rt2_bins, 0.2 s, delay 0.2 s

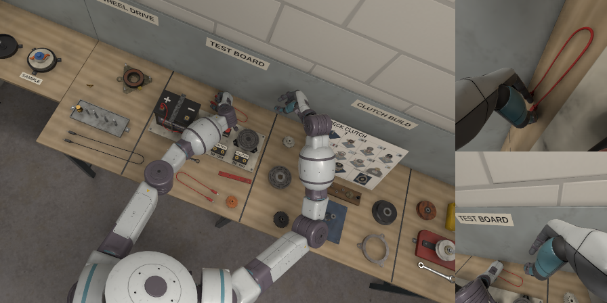R 887 -427 339, 20 55 -81, 94 -34 0, 12, tips 21 35 153, 23 81 155, 8 54 93. L 1011 -163 20, 27 52 -81, -91 40 -5, 11, tips 21 -36 153, 23 -81 155, 9 -54 92. Base. Camera 224 -48 1585, 31 -12 -94, 7 -99 15

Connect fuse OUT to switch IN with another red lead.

0 128 128 128 128 128 128 222 128 125 128 128 130 128 128 128 128 128 128 128 128 128 128 243 128 124 128 129 133 128 128 128 128 128 128 128
